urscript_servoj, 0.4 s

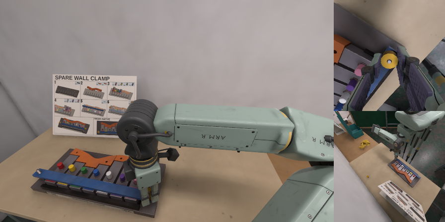R joints 46 112 -59 142 -52 89 152, 422 145 76, -1 1 -100, -77 -64 0, 27. Torso joints 581. Base. Camera 241 28 481, 80 27 -54, 32 -95 0
servoj([0.8071, 1.9581, -1.0232, 2.4839, -0.9063, 1.5584, 2.6610])
rq_move(197)
set_torso([0.581])
set_base([0.000, 0.000, 0.0000])

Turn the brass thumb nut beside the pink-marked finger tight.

rq_move(169)
set_base([0.000, 0.000, -0.0002])
